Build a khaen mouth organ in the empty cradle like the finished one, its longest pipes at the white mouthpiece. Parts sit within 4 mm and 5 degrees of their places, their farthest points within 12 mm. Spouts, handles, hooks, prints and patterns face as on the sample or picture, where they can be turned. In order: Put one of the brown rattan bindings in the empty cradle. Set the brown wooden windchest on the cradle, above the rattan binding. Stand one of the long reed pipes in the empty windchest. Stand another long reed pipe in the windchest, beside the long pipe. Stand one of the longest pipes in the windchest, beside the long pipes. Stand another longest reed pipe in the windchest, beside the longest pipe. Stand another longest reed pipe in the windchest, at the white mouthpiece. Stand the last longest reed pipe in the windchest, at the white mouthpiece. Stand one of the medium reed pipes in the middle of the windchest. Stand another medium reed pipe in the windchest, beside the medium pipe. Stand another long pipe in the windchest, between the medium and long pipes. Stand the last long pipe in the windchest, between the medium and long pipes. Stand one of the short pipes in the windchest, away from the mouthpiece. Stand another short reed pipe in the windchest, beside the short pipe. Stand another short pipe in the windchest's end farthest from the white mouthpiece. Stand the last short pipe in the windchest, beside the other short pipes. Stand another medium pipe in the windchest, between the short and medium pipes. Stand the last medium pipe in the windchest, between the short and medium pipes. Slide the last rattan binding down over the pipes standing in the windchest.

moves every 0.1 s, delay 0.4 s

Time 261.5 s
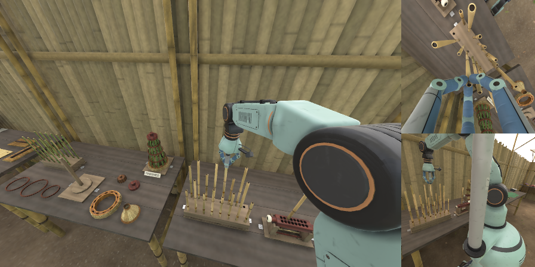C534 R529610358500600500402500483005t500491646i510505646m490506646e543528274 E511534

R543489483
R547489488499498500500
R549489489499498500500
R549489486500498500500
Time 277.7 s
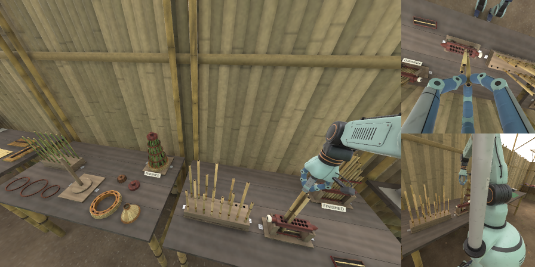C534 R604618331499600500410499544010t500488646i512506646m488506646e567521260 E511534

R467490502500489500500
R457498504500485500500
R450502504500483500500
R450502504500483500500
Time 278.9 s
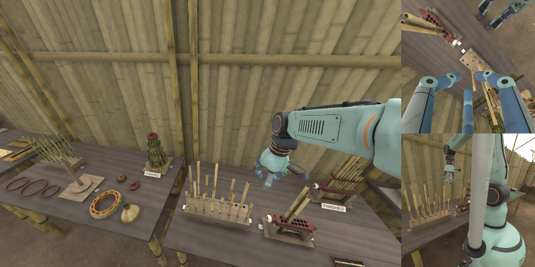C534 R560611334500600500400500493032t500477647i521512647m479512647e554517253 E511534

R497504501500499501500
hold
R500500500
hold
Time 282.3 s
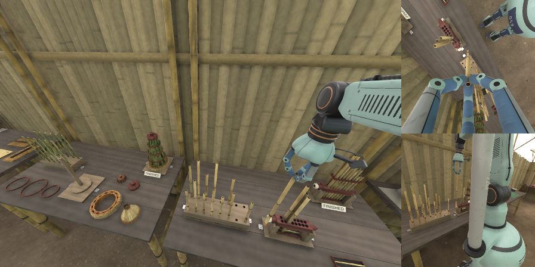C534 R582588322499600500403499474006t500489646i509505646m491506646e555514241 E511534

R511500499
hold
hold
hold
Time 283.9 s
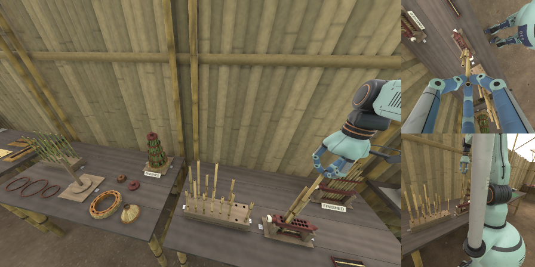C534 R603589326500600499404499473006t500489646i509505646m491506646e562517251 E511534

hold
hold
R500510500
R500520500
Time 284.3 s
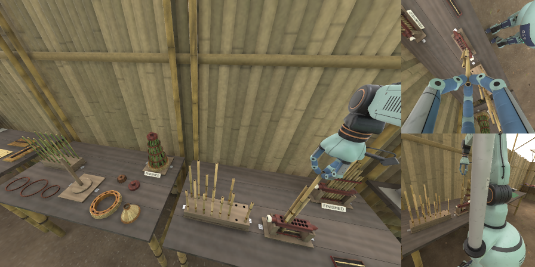C534 R603591327500600499404499473006t500489646i509505646m491506646e562517251 E511534

R500529500
R500534500
R500537500
R500537500
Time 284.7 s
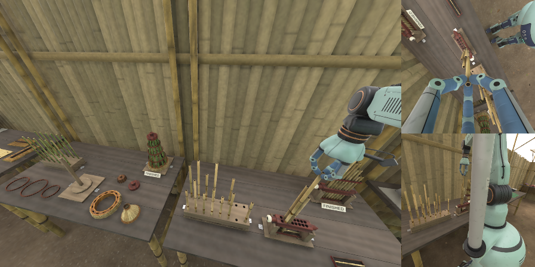C534 R603593327500600499404500473005t500489646i509505646m491506646e562517251 E511534

R500532500
R500526500
R500519500
R500514500
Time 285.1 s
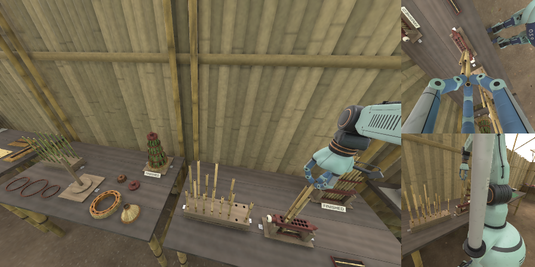C534 R603606327500600499404499473005t500489646i509505646m491506646e564518254 E511534

hold
hold
R500503500
hold
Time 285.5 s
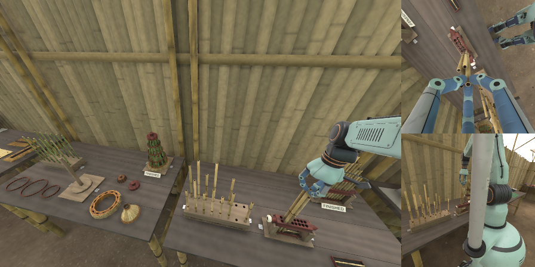C534 R603617327500600499404499473005t500489646i509505646m491506646e565520257 E511534

Rt500513493i483490489m516490489
R500501500t500505498i494496497m506496497
R500500500t500499500i501500500m499500500
R500500500t500497500i503502500m498502500
R500499500t500495500i504502500m496502500
R499491500t500488500i510506500m490506500
R497482501t500490500
R490479504500499500500t500494500
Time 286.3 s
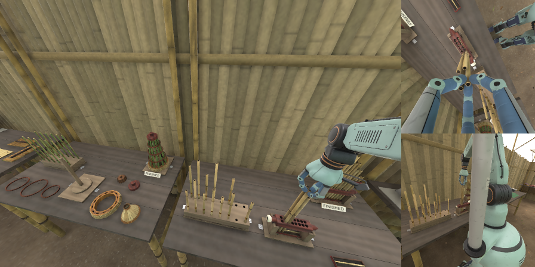C534 R603618326500600499404499473009t500487646i511506646m489506646e565520257 E511534

R480482508
R468490513500498500500
R458497517
R453501519500498501500
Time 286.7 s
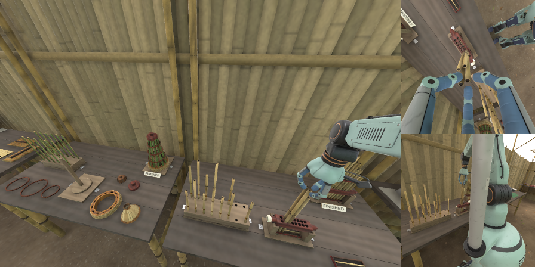C534 R602613327500600499404500473029t500477646i519511646m481511646e563519255 E511534

R453502519500497501500
R453501520500497500500
R452501520500497500500
R452502519501498501500
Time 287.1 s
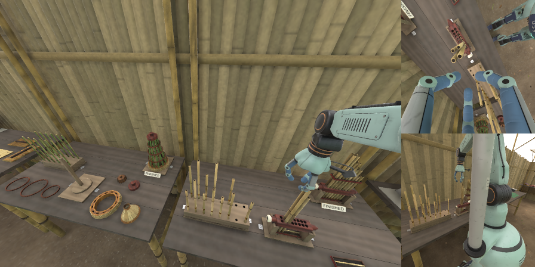C534 R590609332500600499404500471032t500476646i521512646m479512646e560518255 E511534

R452502519501498501500
R452502519500497501500
R452502519500497500500
R452502520501498500500
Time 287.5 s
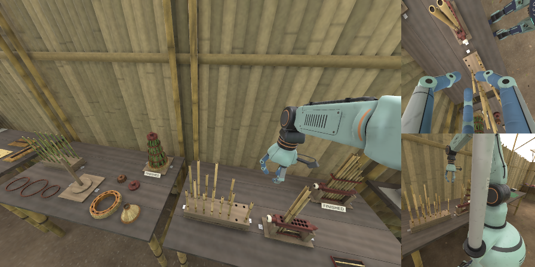C534 R569609341500600499406500467032t500476646i521512646m479512646e556520259 E511534

R452501520501498501500
R453502519500497501500
R454502519500497501500
R460502516
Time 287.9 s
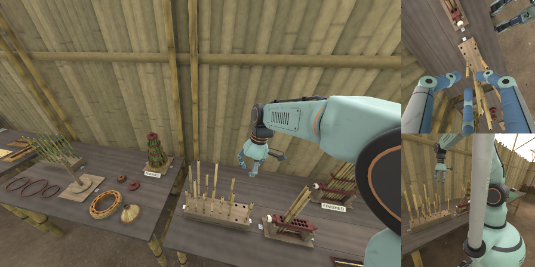C534 R548610349501600499407500463032t500476646i521512646m479512646e550523266 E511534

R467502513501498500500
R479503508
R490505504
R497504501500500501500
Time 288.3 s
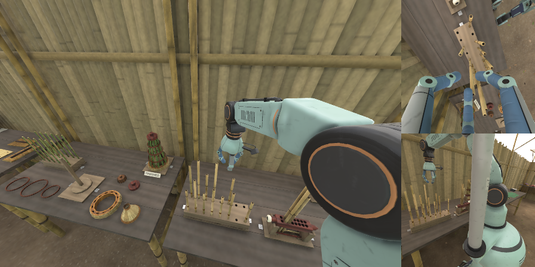C534 R525611358500600499409500459032t500476646i521512646m479512646e541530276 E511534

hold
hold
hold
hold
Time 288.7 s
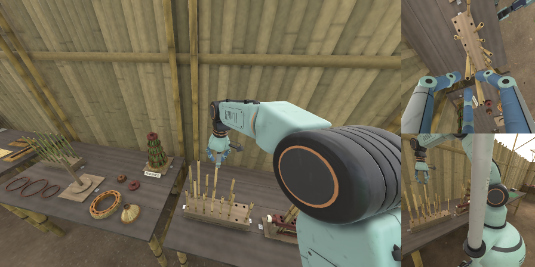C534 R517613361501600500409501458032t500476646i521512646m479512646e538532279 E511534

R501505501t500504500i496498500m503498500
R501510501
R501512501t500504500m503498500
R500509501t500504500i496498500m503498500
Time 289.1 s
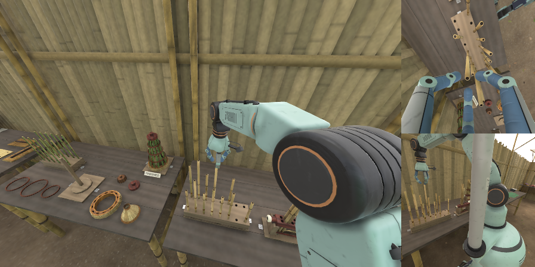C534 R517613361500600500409500458032t500476646i521512646m479512646e538532279 E511534

R500505500t500504500i496498500m503498500
R500502500t500504500i496498500m503498500
Rt500504500i496498500m504498500
Rt500504500i496498500m504498500
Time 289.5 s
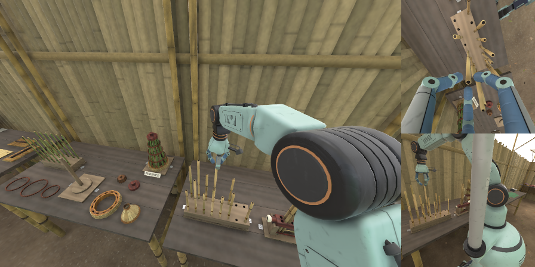C534 R518617362500600500409500458024t500481646i517510646m482510646e538533280 E511534

Rt500504500i496498500m504498500
R500498500t500504500i496497500m504498500
R500491500t500504500i496497500m504498500
R500482500t500503499i496497498m504498498
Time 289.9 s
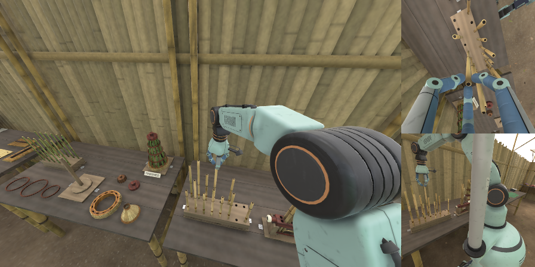C534 R518618362500600500409500458015t500485646i513508646m485508646e538533280 E511534

R500471499t500509495i487492492m513492492
R501464499t500516490i479488484m521488485
R504464497t500518489i477487483m522487484
R509470493
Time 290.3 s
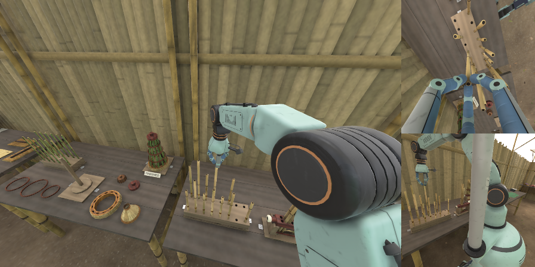C534 R518615362500600500409500458009t500489647i510506647m488507647e538533279 E511534

R520480486t500516490i478488484
R530486479
R538488474
R540488472
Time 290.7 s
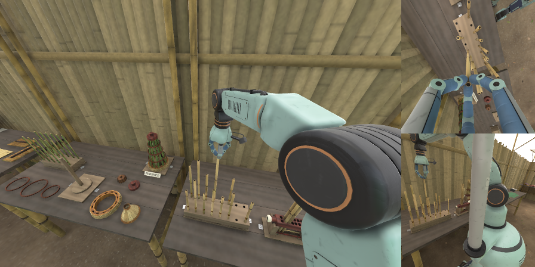C534 R520599360500600500409500458005t500490646i509505646m489506646e540529275 E511534

R543488475
R546488480
R548488486
R549489490
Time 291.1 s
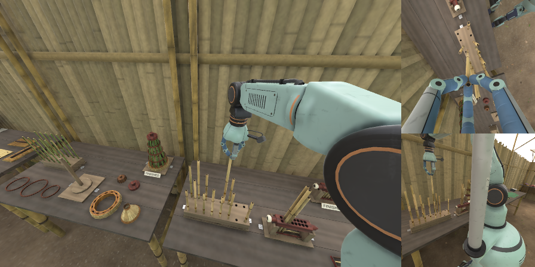C534 R532594351500600500409500458005t500490645i509505646m489506646e545524267 E511534

R547492488
R546495483
R545498478
R545500476
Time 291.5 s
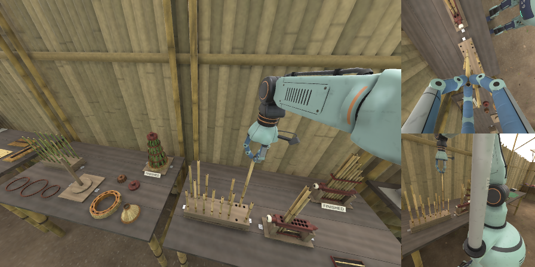C534 R553588343499600500409500458005t500490645i509505646m489506646e551518257 E511534

R545500475
R545501475
R541501477
R536501480
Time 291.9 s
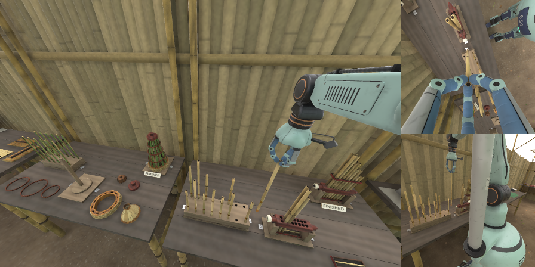C534 R573587335499600500409499458005t500490645i509505646m489506646e555516251 E511534

R526501485
R518500490
R509500495
hold
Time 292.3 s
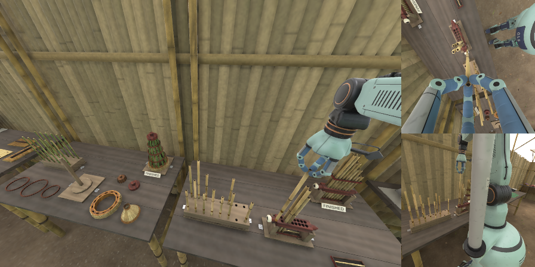C534 R593587324499600500409499458005t500490645i509505646m489506646e558515245 E511534

hold
hold
hold
hold
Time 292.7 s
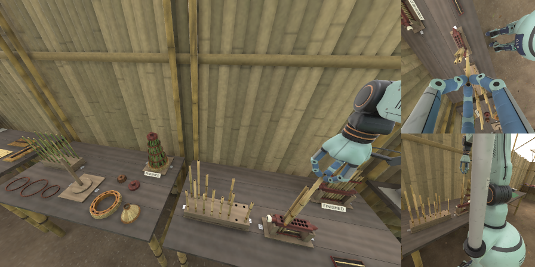C534 R598587321500600500409500458005t500490645i509505646m489506646e558515244 E511534

hold
R501500507500500501500
R503500515
R505501521499500501500
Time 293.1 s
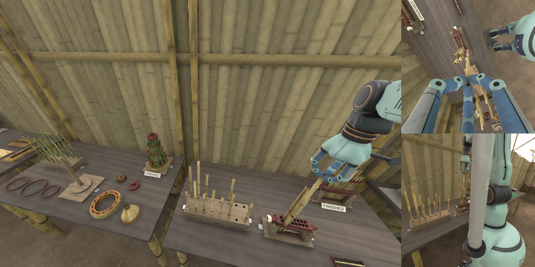C534 R598587321500600500409500458005t500490645i509505646m489506646e558515244 E511534

R505501521499500501500
R504502517
R503503511
R501505505
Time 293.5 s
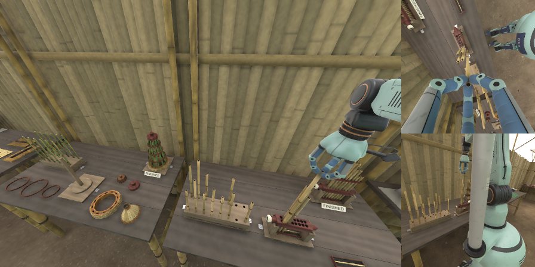C534 R599587326499600499409498458005t500490645i509505646m489506646e561516249 E511534

R500507501
R500508500
R500508500
hold
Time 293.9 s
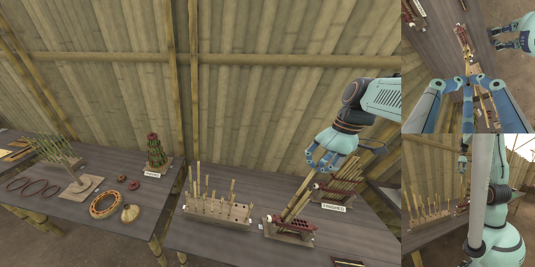C534 R600589331498600499409498458005t500490645i509505646m489506646e563519254 E511534

R500502500
Ri477489484m522489485
hold
hold
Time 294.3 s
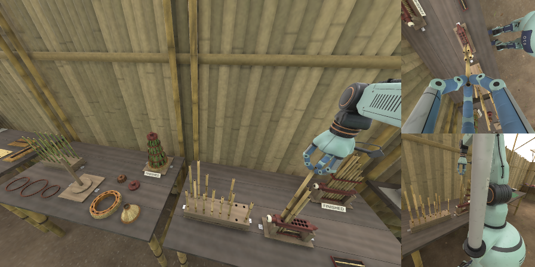C534 R600591332498600499409498458005t500490645i509505646m489506646e563519255 E511534

R500511500
R500523500
R500533500
R500537500
R500536500
R500532500
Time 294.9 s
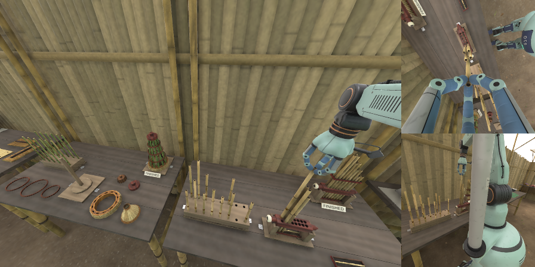C534 R601593332498600499409498458005t500491645i509506646m489506646e563519255 E511534

R500524500
R500516500
R500509500
hold
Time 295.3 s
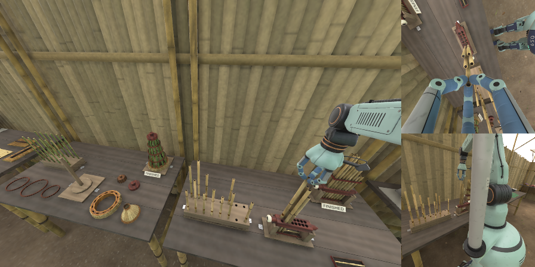C534 R601607332498600499409498458005t500491645i509506646m489506646e564520257 E511534

R500502500
hold
Rt500511494i482491488m517491489
R500500500t500504498i494497497m506497497
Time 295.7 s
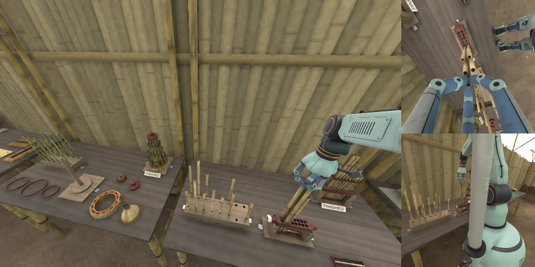C534 R601613332498600499409498458005t500491645i509506646m489506646e565521259 E511534

R500499500t500499500i501500500m499500500
Rt500497500i502501500m498501500
R500499500
R500495500
R500490500
R500489500
R500491500t500499500i502501500
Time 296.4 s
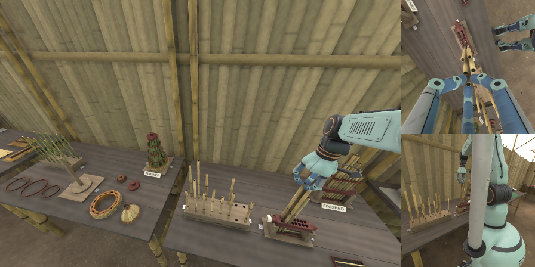C534 R601613332498600499409498458011t500487646i511507646m487508646e565521259 E511534

R500495500t500498500
Rt500498501
Rt500498501m499500501
hold
